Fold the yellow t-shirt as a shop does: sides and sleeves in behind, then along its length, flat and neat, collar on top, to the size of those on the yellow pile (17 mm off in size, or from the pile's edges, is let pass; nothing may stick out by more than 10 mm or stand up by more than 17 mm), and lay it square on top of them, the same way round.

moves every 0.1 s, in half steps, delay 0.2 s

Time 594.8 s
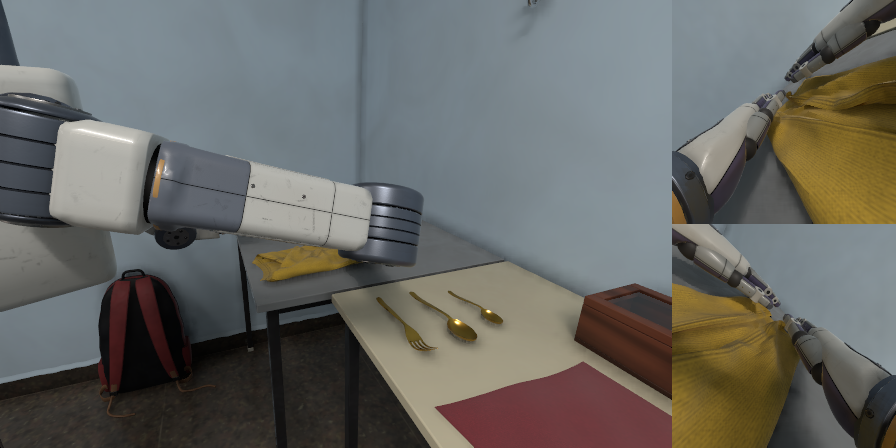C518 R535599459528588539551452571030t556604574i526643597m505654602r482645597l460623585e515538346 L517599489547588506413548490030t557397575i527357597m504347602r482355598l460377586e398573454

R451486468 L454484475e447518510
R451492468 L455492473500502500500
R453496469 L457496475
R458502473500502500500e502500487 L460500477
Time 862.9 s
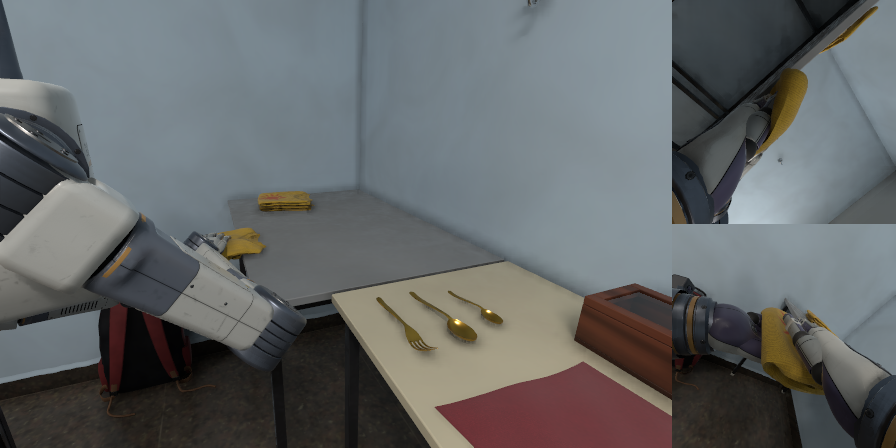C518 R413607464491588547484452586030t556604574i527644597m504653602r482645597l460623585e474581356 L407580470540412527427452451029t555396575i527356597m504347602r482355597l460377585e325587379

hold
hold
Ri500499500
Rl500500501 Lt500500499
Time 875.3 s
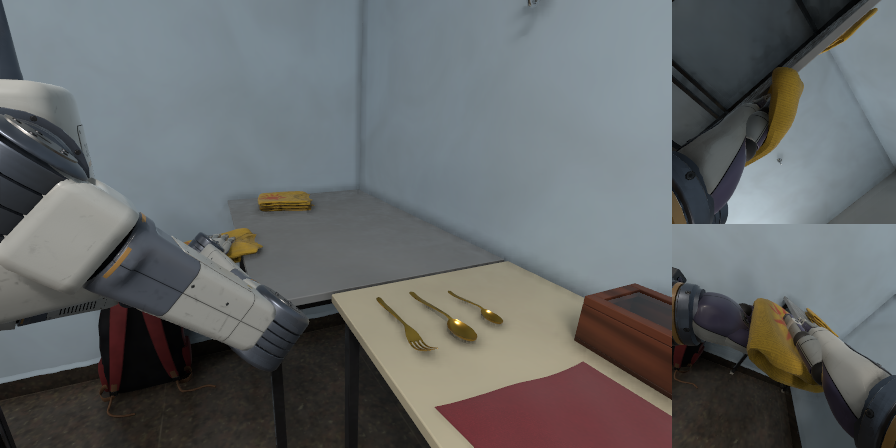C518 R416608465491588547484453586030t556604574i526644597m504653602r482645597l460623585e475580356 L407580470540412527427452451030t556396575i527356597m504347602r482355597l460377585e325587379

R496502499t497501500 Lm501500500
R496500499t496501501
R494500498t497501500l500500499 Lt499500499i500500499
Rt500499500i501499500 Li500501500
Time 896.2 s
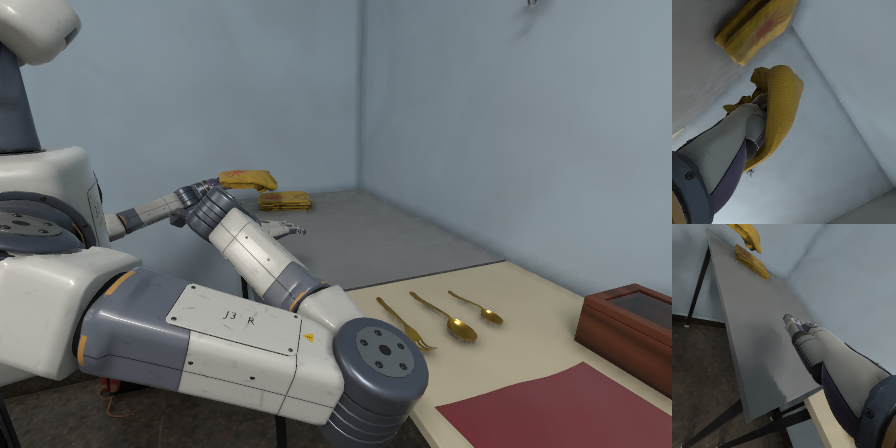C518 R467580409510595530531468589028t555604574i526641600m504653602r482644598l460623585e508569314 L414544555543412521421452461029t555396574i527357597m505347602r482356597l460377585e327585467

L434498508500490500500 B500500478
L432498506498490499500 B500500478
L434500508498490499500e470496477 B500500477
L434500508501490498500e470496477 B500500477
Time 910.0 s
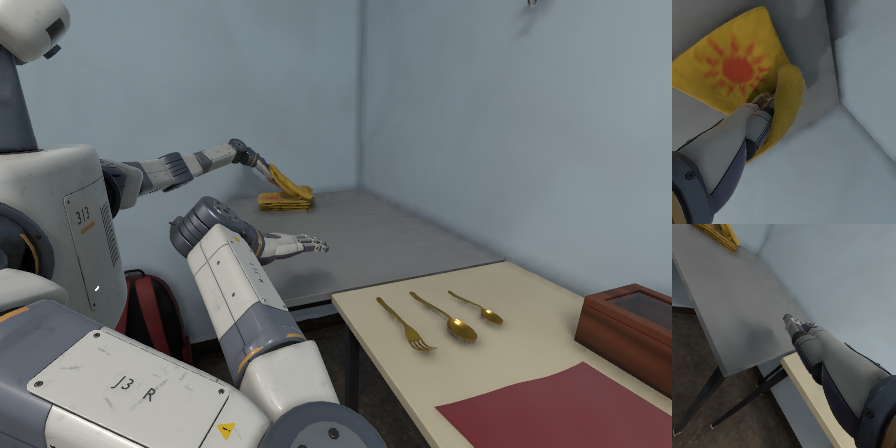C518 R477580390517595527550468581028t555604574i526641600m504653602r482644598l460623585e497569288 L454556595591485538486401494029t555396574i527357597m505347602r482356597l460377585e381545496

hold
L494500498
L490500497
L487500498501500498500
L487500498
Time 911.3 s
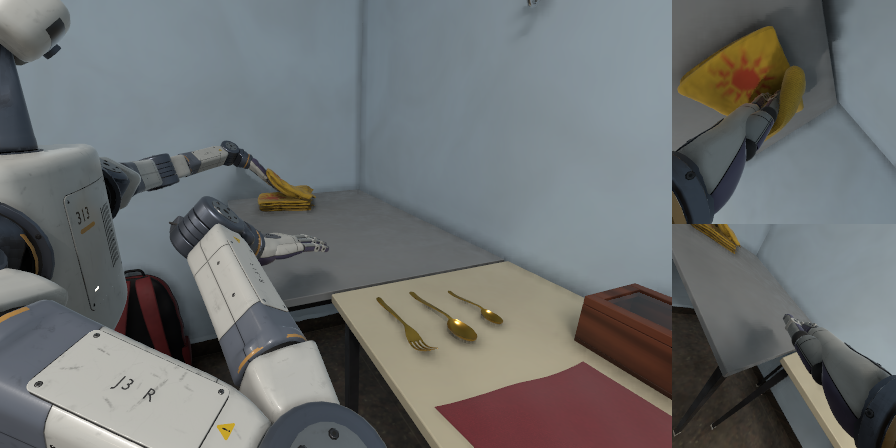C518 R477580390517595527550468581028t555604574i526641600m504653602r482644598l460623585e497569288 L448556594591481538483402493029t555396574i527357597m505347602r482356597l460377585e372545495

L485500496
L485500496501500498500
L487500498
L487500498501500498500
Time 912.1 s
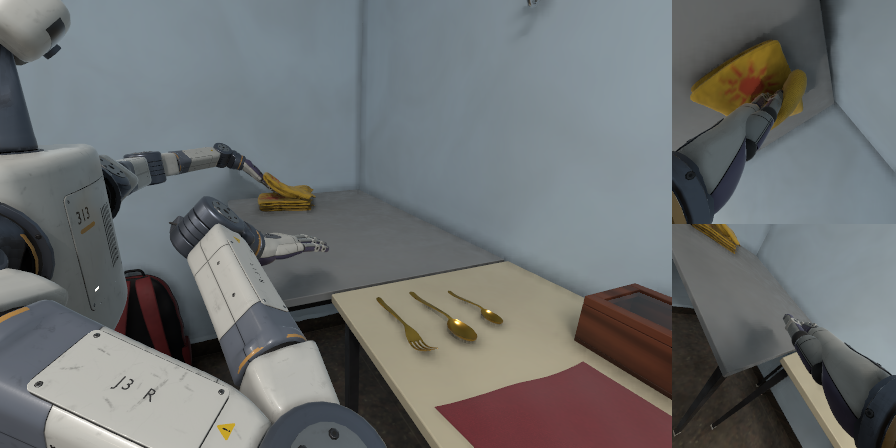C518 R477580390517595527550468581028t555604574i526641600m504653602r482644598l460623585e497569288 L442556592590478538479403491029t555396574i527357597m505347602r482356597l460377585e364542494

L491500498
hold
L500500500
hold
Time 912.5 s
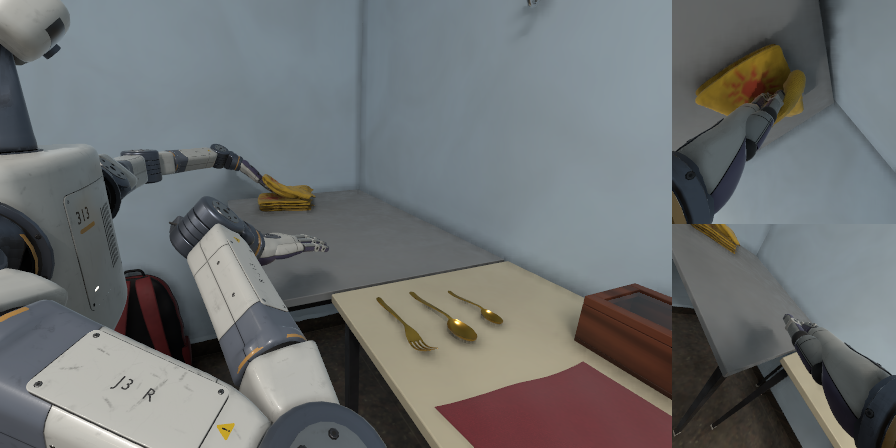C518 R477580390517595527550468581028t555604574i526641600m504653602r482644598l460623585e497569288 L440556592590477537478403491029t555396574i527357597m505347602r482356597l460377585e362540494

hold
L492502497503500492500
L485504494506500485500
L479504492508500483500
L479504492508500483500
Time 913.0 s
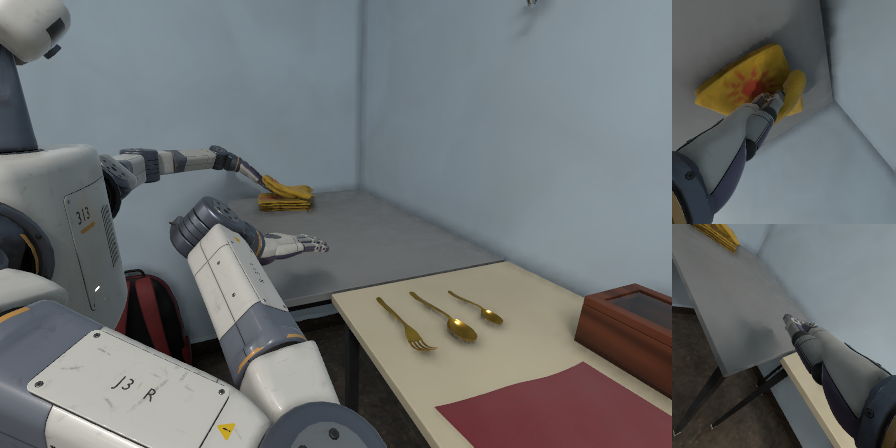C518 R477580390516595527550468581028t555604574i526641600m504653602r482644598l460623585e497569288 L439556592589473537475404490029t555396574i527357597m505347602r482356597l460377585e361540494

L480506493506500485500
L481506496505500486500
L481504496505500486500
L484504495505500486500
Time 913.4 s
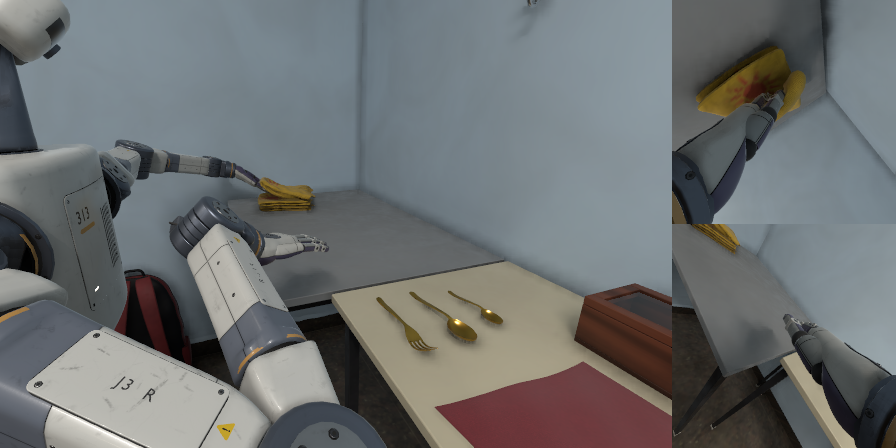C518 R477580390516595527550468581028t555604574i526641600m504653602r482644598l460623585e497569288 L434557590585459535462409484029t555396574i527357597m505347602r482356597l460377585e357535492

L485504496503500490500
L486502495503500492500
L485502496503500492500
L485502496502500494500
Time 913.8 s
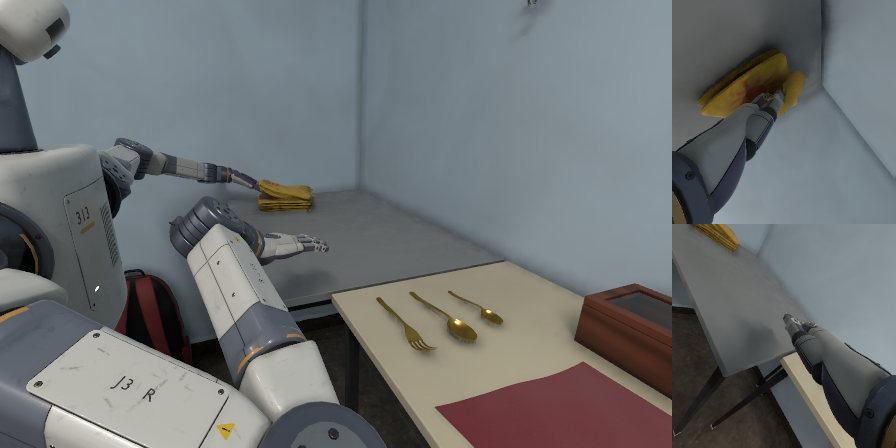C518 R477580390516595527550468581028t555604574i526641600m504653602r482644598l460623585e497569288 L430557589581452533455413481029t555396574i527357597m505347602r482356597l460377585e355534492

L487502498502500494500
L487502498502500494500
L485502496
L482502497502500497500
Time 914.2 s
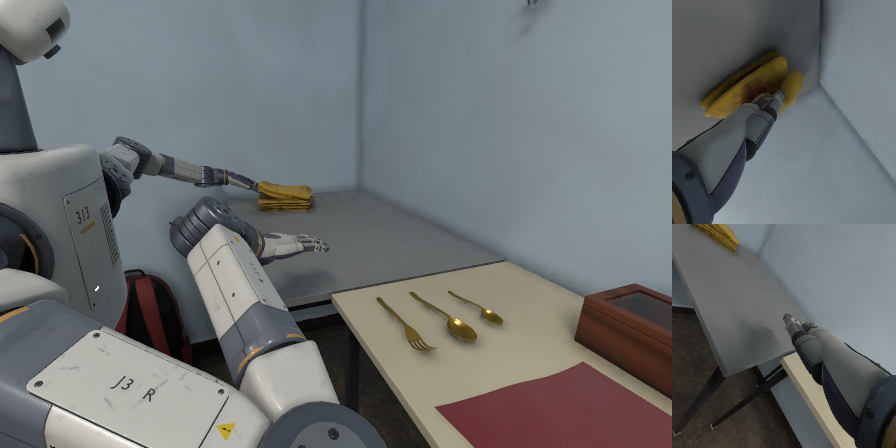C518 R477580390517595527550468581028t555604574i526641600m504653602r482644598l460623585e497569288 L428557588579448533452415480029t555396574i527357597m505347602r482356597l460377585e355534492

L482502497502500497500
L484502498501500496500
L485502496502500497500
L484500495
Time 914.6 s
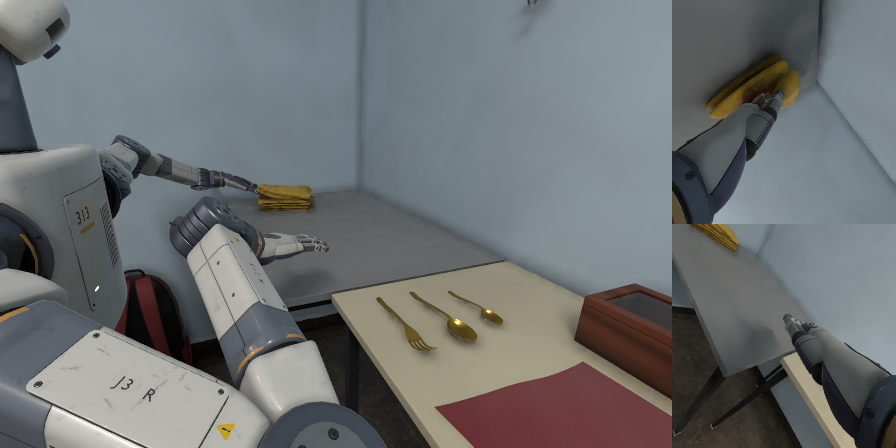C518 R477580390517595527550468581028t555604574i526641600m504653602r482644598l460623585e497569288 L424558587577445532449416479029t555396574i527357597m505347602r482356597l460377585e354533491

L482500497501500498500
L484500498
L491500498
hold
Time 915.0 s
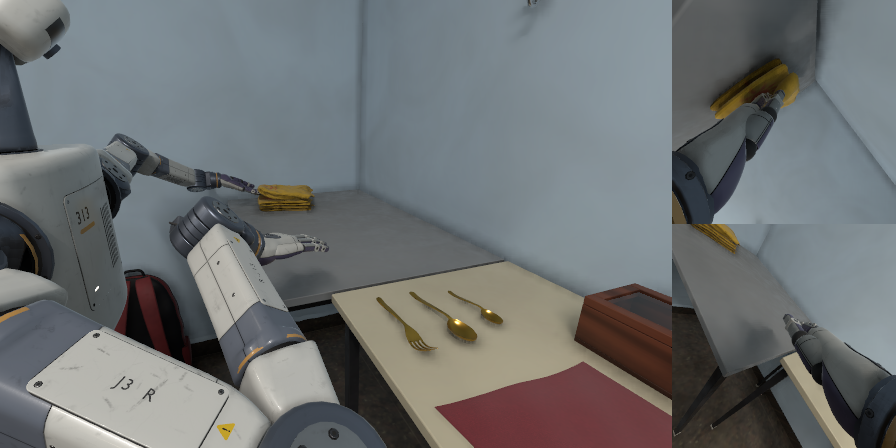C518 R477580390517595527550468581028t555604574i526641600m504653602r482644598l460623585e497569288 L420558587576443531448417478029t555396574i527357597m505347602r482356597l460377585e353532491

hold
hold
L496502499
L491502498
L487500498
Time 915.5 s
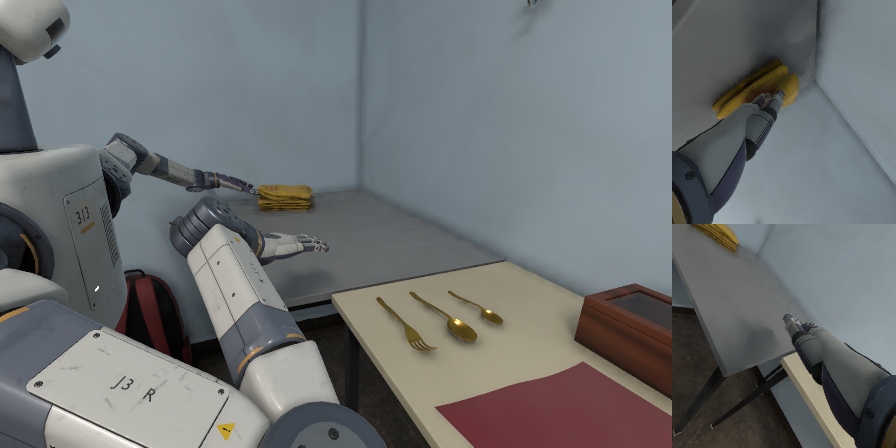C518 R477580390517595527550468581028t555604574i526641600m504653602r482644598l460623585e497569288 L419558586576444531448417478029t555396574i527357597m505347602r482356597l460377585e353532491

L487500498
L487500498
L487502498
L484500498
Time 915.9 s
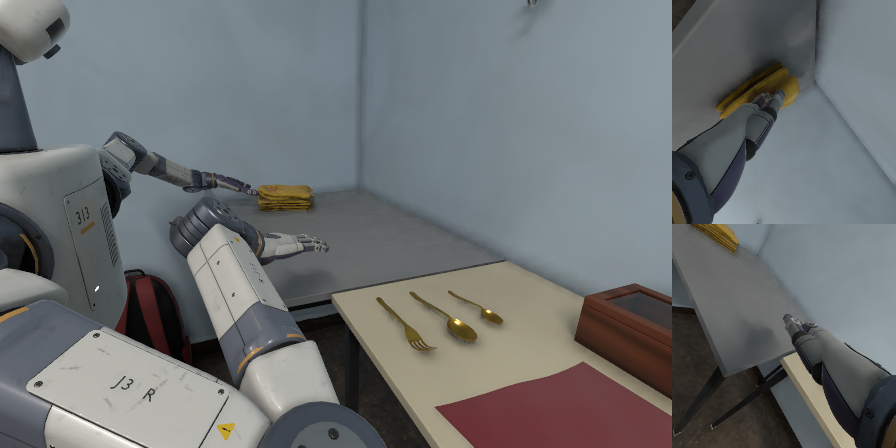C518 R477580390517595527550468581028t555604574i526641600m504653602r482644598l460623585e497569288 L417558586576444531448417478029t555396574i527357597m505347602r482356597l460377585e352531490

L482500497
L481500496
L480500497
L481498498
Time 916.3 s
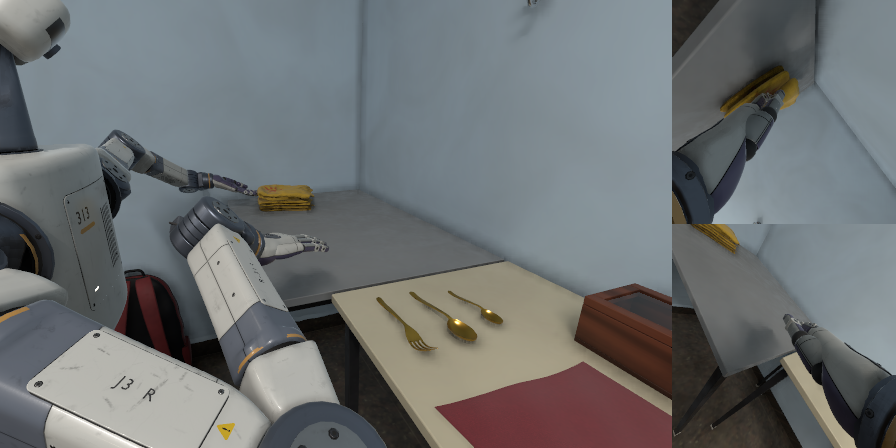C518 R477580390517595527550468581028t555604574i526641600m504653602r482644598l460623585e497569288 L413558585576444531448417478029t555396574i527357597m505347602r482356597l460377585e351530490

L481498496
L478498496
L478498496499500502500
L477498497
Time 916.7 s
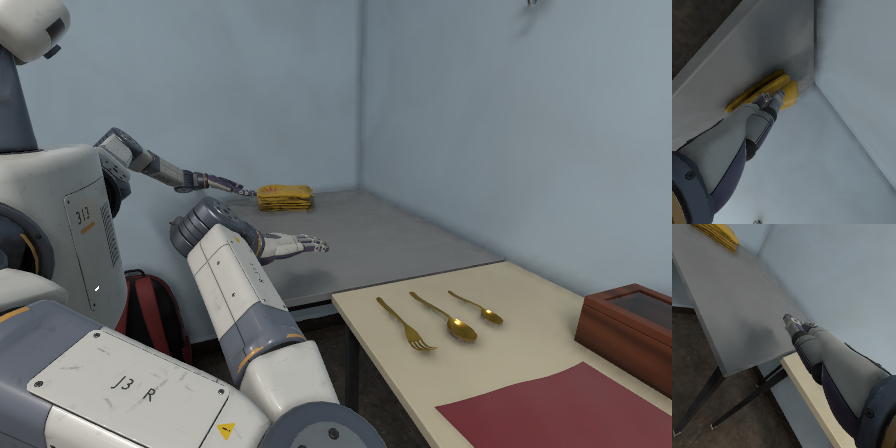C518 R477580390517595527550468581028t555604574i526641600m504653602r482644598l460623585e497569288 L408558584576444532448417478029t555396574i527357597m505347602r482356597l460377585e349528489

L475496496498500503500
L474496495
L476496495500500503500
L484498498
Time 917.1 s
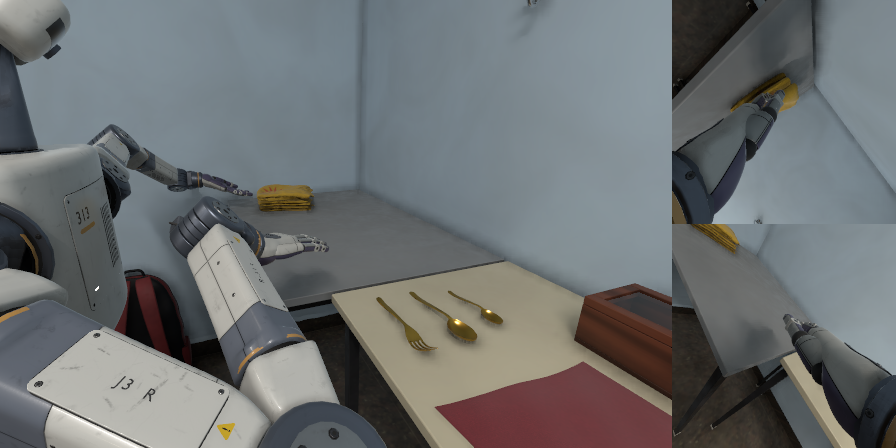C518 R477580390517595527550468581028t555604574i526641600m504653602r482644598l460623585e497569288 L403557584577446532450416479029t555396574i527357597m505347602r482356597l460377585e348525488

hold
L500500500
hold
L504496501
L516478505498500499500
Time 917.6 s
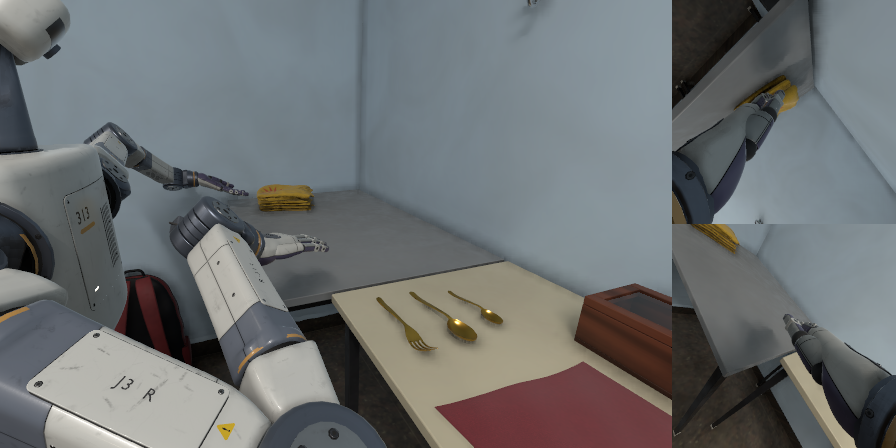C518 R477580390517595527550468581028t555604574i526641600m504653602r482644598l460623585e497569288 L401557583578446532450416479029t555396574i527357597m505347602r482356597l460377585e347525487

L528458509
L534450511498500499500
L535450514497498498500
L534454515495496496500
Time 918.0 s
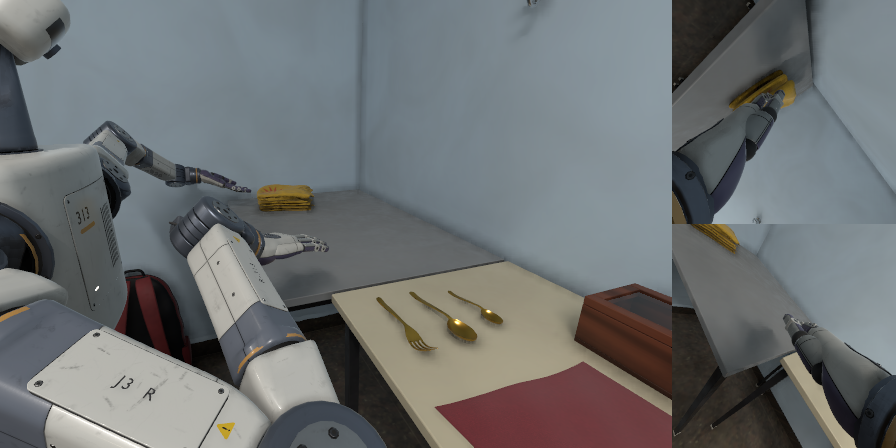C518 R477580390517595527550468581028t555604574i526641600m504653602r482644598l460623585e497569288 L404552584577446533450416480029t555396574i527357597m505347602r482356597l460377585e347524487

L534458515494496495500
L534462515494496495500
L534466515492496494500
L534472515492496494500
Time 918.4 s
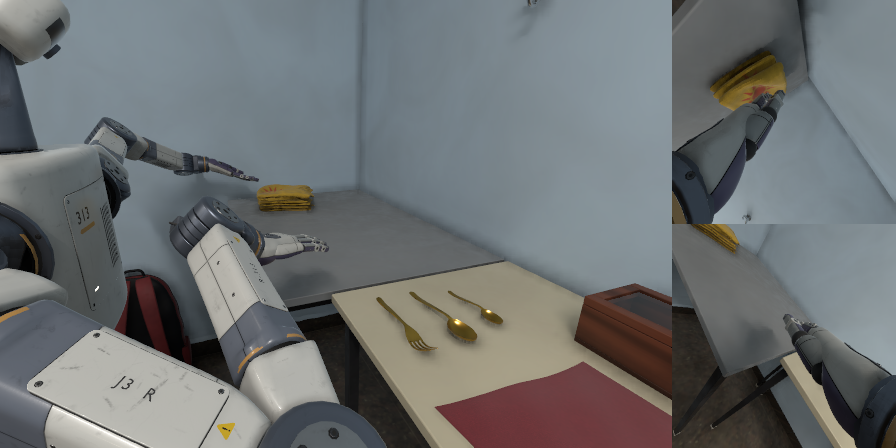C518 R477580390517595527550468581028t555604574i526641600m504653602r482644598l460623585e497569288 L413541588575445537448417482029t555396574i527357597m505347602r482356597l460377585e349521487

L534476515492496494500
L534480518490494493500
L537482521487492490500
L539486522486490489500
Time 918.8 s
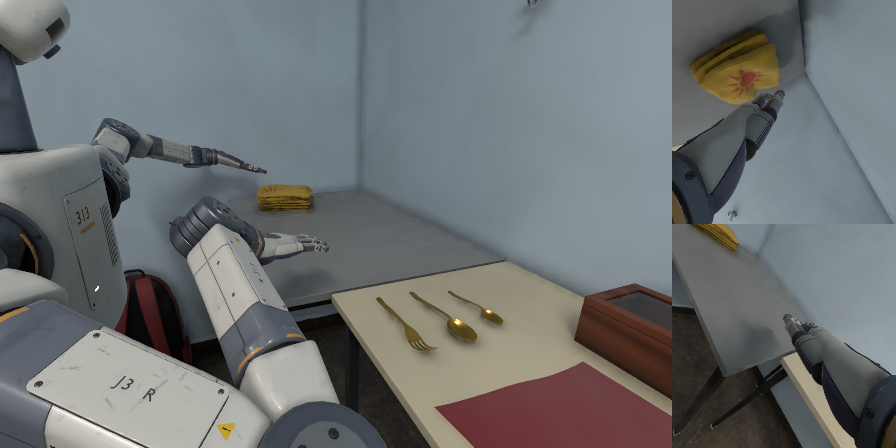C518 R477580390517595527550468581028t555604574i526641600m504653602r482644598l460623585e497569288 L420535592571444542445418485029t555396574i527357597m505347602r482356597l460377585e352523489

L534488521486490489500
L519494514490494493500
hold
L500500500
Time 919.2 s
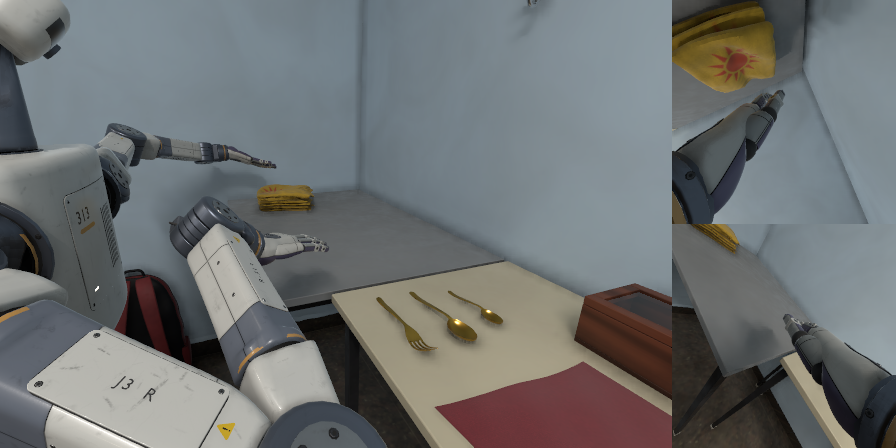C518 R477580390517595527550468581028t555604574i526641600m504653602r482644598l460623585e497569288 L427532596564443552439421489029t555396574i527357597m505347602r482356597l460377585e355526491

hold
hold
Le499506502
Le492514497
Le491520498
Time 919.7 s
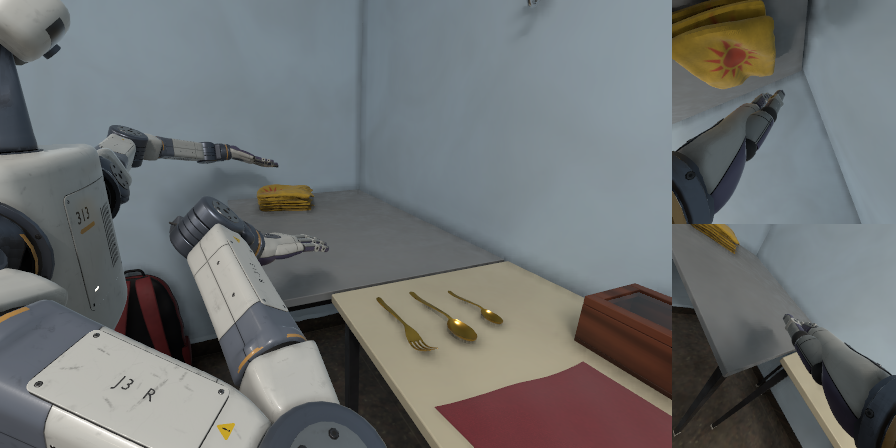C518 R477580390517595527550468581028t555604574i526641600m504653602r482644598l460623585e497569288 L427532597563443553439422489029t555396574i527357597m505347602r482356597l460377585e355526491

Le493520500
hold
Le496514499
Le496518502
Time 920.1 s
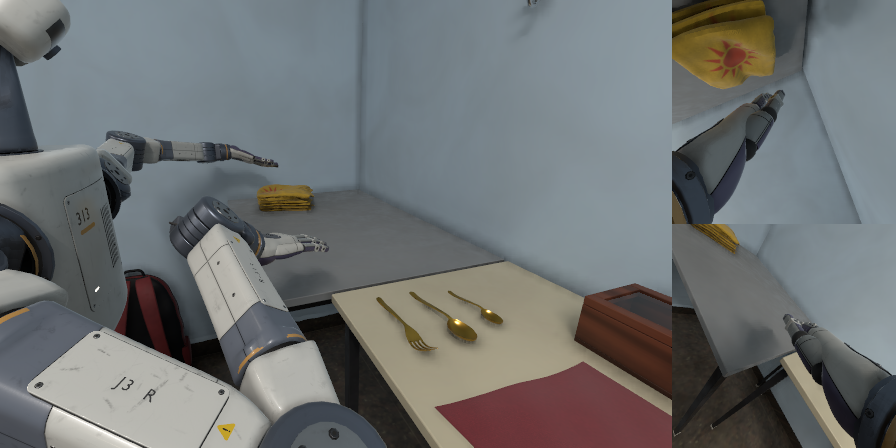C518 R477580390517595527550468581028t555604574i526641600m504653602r482644598l460623585e497569288 L427532597563443553439422489029t555396574i527357597m505347602r482356597l460377585e354530491

hold
Le496514499
hold
Le496514499
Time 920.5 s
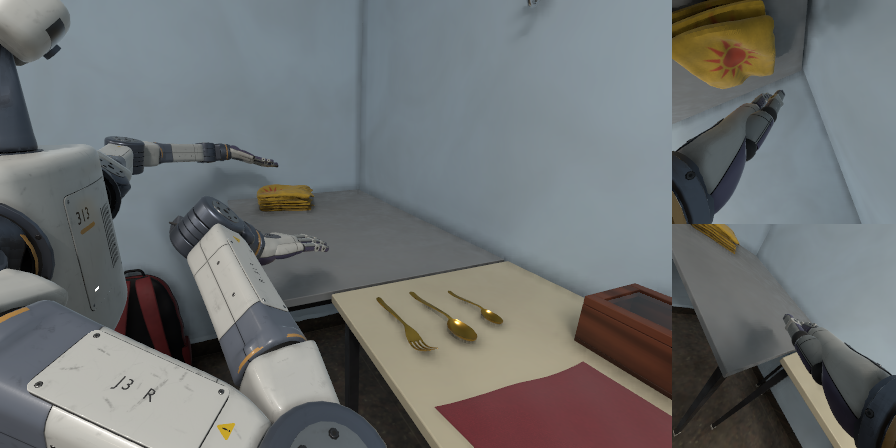C518 R477579390517595527550468581028t555604574i526641600m504653602r482644598l460623585e497569288 L427532597563443553439422489029t555396574i527357597m505347602r482356597l460377585e353533491

hold
Le497512500
hold
Le497512500
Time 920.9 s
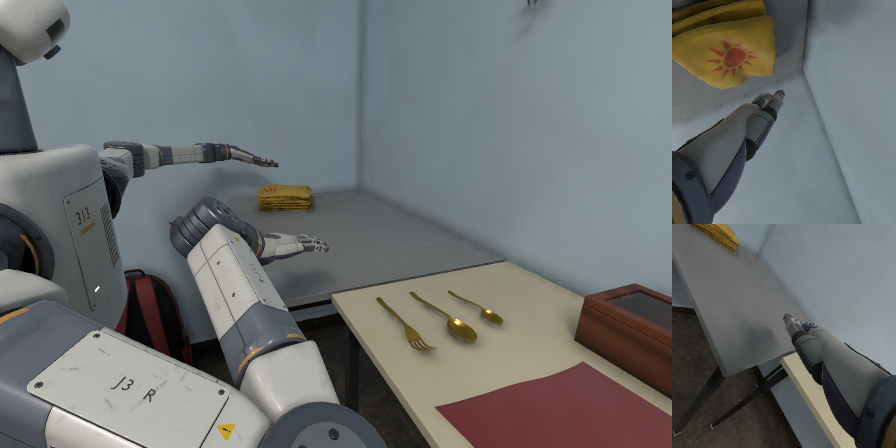C518 R477580390517595527550468581028t555604574i526641600m504653602r482644598l460623585e497569288 L427532597563443553439422489029t555396574i527357597m505347602r482356597l460377585e352535491

hold
Re498500499 Le500514500
hold
Re498500499 Le500514500
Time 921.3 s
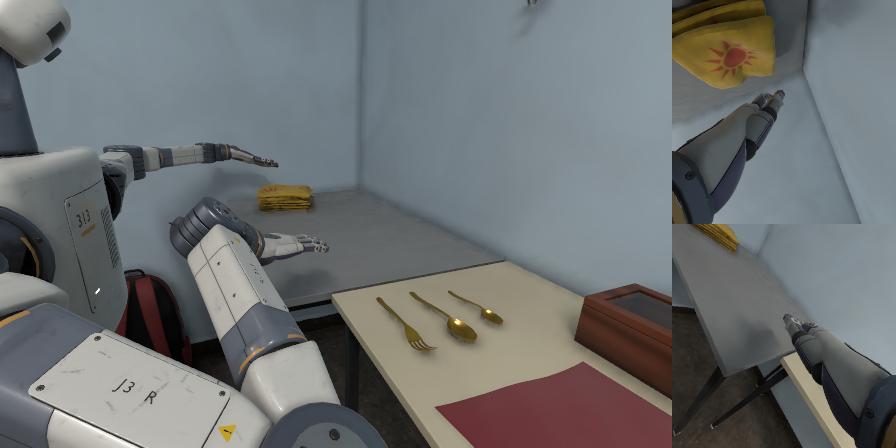C518 R477580390516595527550468581028t555604574i526641600m504653602r482644598l460623585e497569288 L427532597563443553439421489029t555396574i527357597m505347602r482356597l460377585e352538491

hold
L500498500e503510500
Re500502500 Le500512500
hold
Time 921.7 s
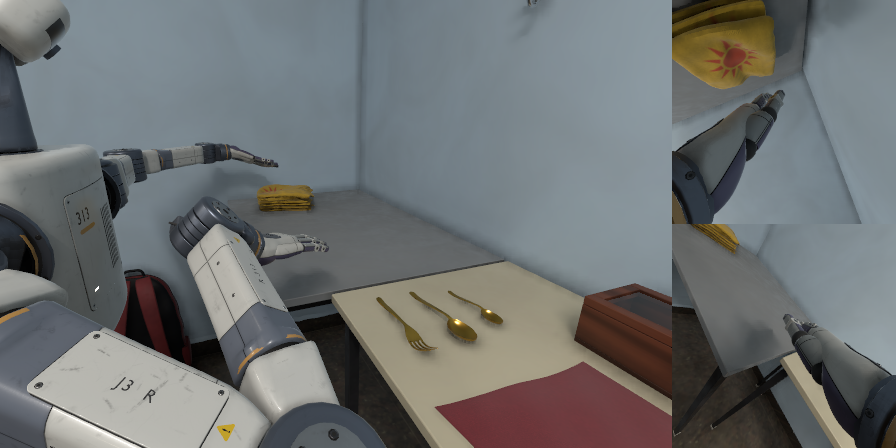C518 R477580390517595527550468581028t555604574i526641600m504653602r482644598l460623585e497569288 L427532597563443553439422489029t555396574i527357597m505347602r482356597l460377585e352540491

Re498502499 Le502510501
hold
Le503512500
hold
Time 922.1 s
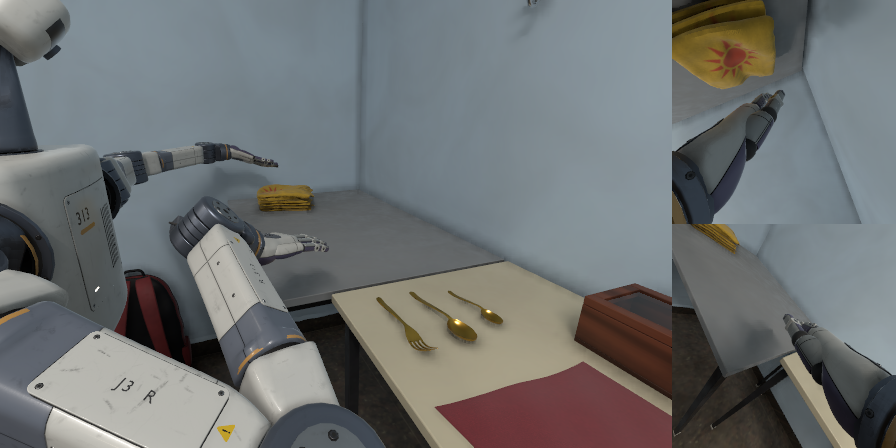C518 R477580390517595527550468581028t555604574i526641600m504653602r482644598l460623585e497569288 L427532597563444553439421489029t555396574i527357597m505347602r482356597l460377585e352542491

Le504514501
Le506518502
hold
Le504514501
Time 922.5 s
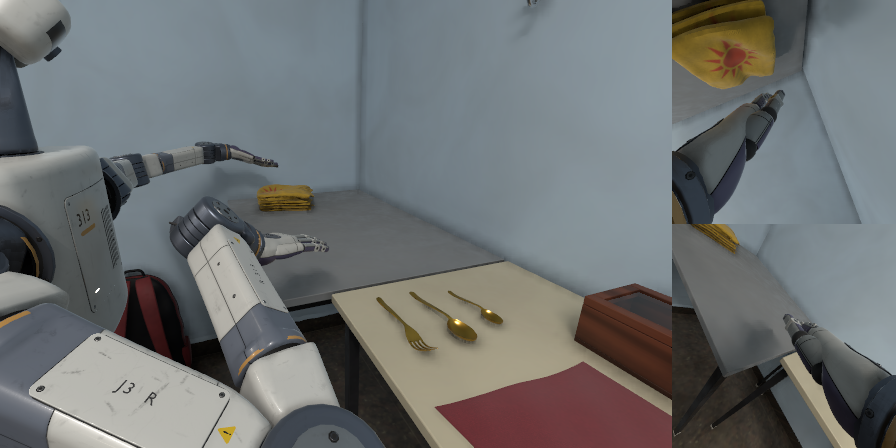C518 R477580390517595527550468581028t555604574i526641600m504653602r482644598l460623585e497569288 L427532597563443553439422489029t555396574i527357597m505347602r482356597l460377585e353545491

hold
hold
hold
hold
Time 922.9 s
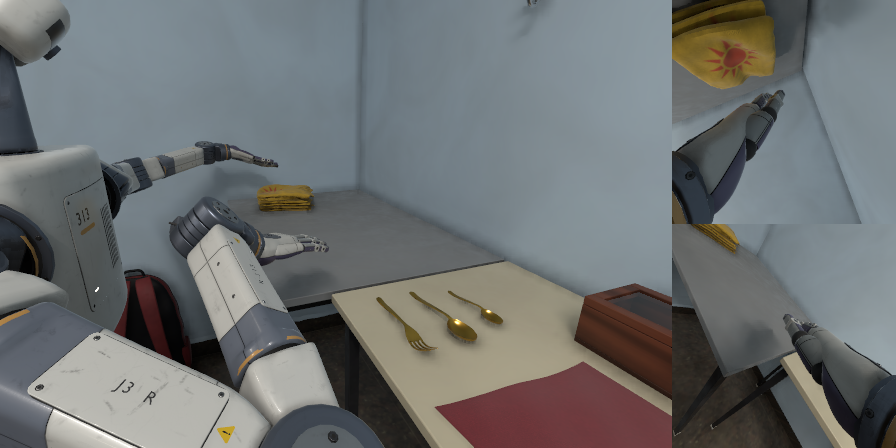C518 R477580390517595527550468581028t555604574i526641600m504653602r482644598l460623585e497569288 L427532597563443553439422489029t555396574i527357597m505347602r482356597l460377585e353547491

hold
L499498502
L499496502500498500500
L498492503501496498500
L496488505502496497500
L495482506504494498500
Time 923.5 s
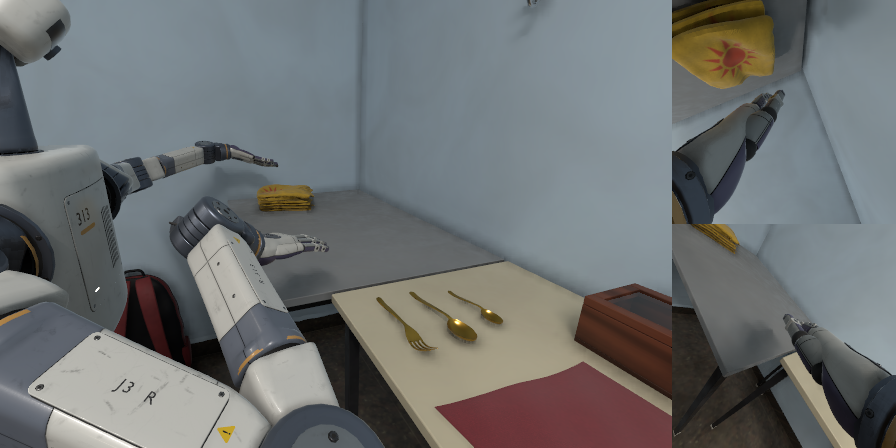C518 R477580390517595527550468581028t555604574i526641600m504653602r482644598l460623585e497569288 L427531597563443553439422489029t555396574i527357597m505347602r482356597l460377585e353547491

L494476508504492498500
L494472508505492496500e499488502
L494470508505490496500e497488500
L493468510508488496500e497488500
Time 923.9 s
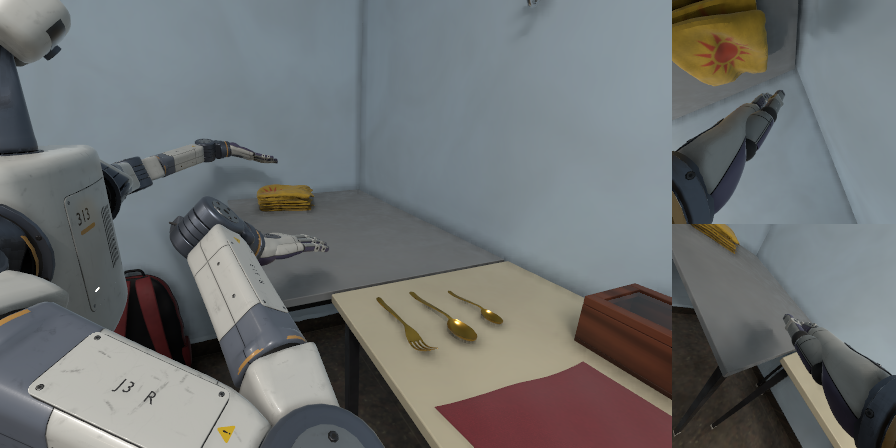C518 R477580390517595527550468581028t555604574i526641600m504653602r482644598l460623585e497569288 L426528598560441554438423484029t555396574i527357597m505347602r482356597l460377585e353547491

L493462510508488496500e499486502
L496460509506486495500e502488504
L496458509508486493500e502488504
L496456509509486492500e503488502
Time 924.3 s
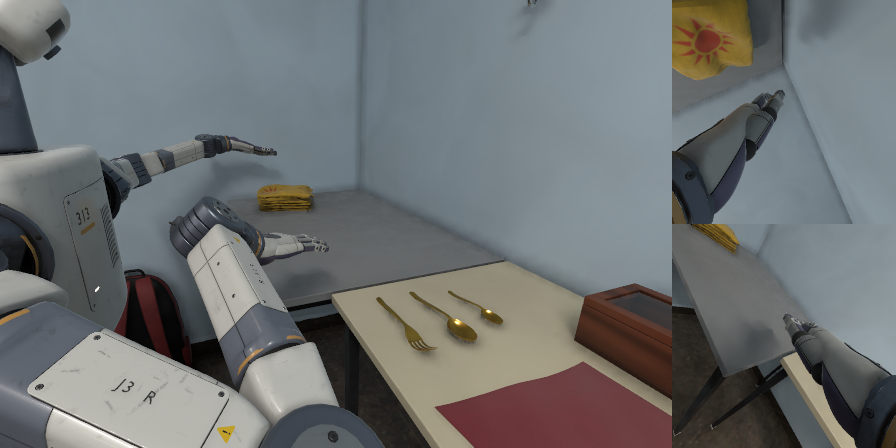C518 R477580390517595527550468581028t555604574i526641600m504653602r482644598l460623585e497569288 L424520600554437556438426475029t555396574i527357597m505347602r482356597l460377585e353544491

L498454506507484490500e502488504
L502446504506484489500e505488504
L505438504505484484500e514486505
L509432502501484476500e518486506
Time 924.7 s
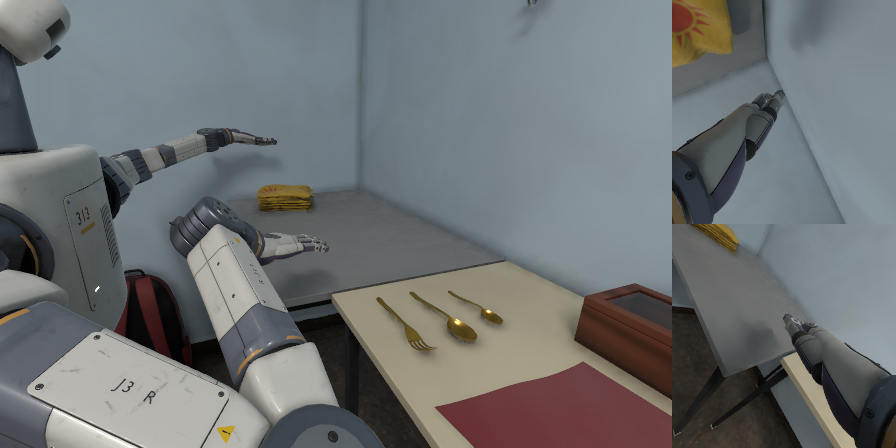C518 R477580390517595527550468581028t555604574i526641600m504653602r482644598l460623585e497569288 L423509602542430558437432463029t555396574i527357597m505347602r482356597l460377585e354540492

L514428498497484468500
L516428495491488458500
L518432493486490449500e534488508
L519440492481494443500e536488509
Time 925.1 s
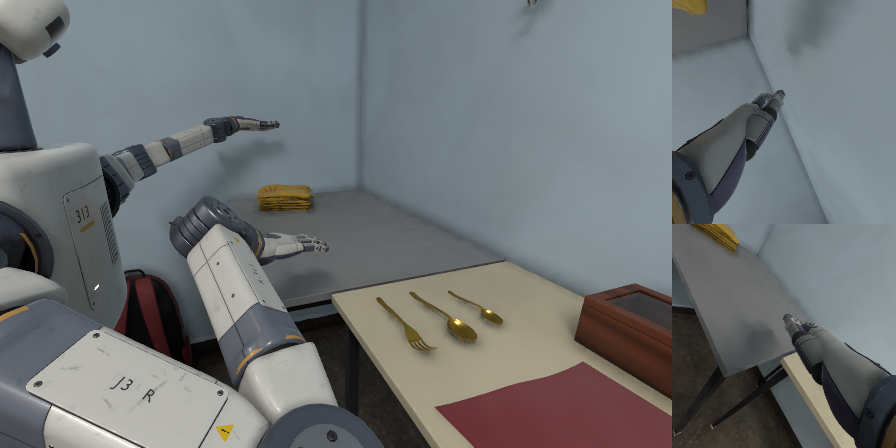C518 R477580390517595527550468581028t555604574i526641600m504653602r482644598l460623585e496569288 L424494603521424561430445455029t556396574i527357597m505347602r482356597l460377585e359537493

Re500502500 L519454492476496439500e544504511
Re501492498 L516472492471498435500e547512511
L514494495462498424500e553520513
Re500498500 L515514496451498413500e560528510
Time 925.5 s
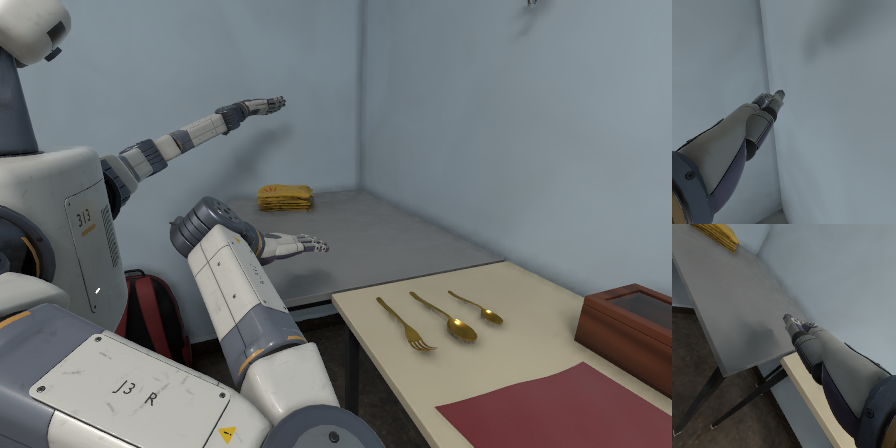C518 R477579390517595527550468581028t555604574i526641600m504653602r482644598l460623585e497570288 L427483602494428570416466457029t555396574i527357597m505347602r482356597l460377585e365535494

Re499500502 L517538498448498416500e558530506
L512554497452498428500e546526502
L508564496452498434500e540528500
L509576494451498435500e540530500
